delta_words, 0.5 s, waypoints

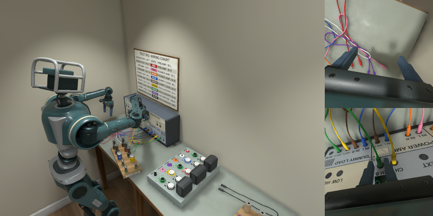R -161 792 1428, 31 92 25, -64 1 77, 25. L -515 821 1584, -15 98 -14, -70 0 72, 98. Base. Camera 1779, -1 44 90, 100 2 0

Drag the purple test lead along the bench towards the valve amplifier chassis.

R left 39 up 75 near 31 tipnear 1 tipleft 1 L right 0 B500500500
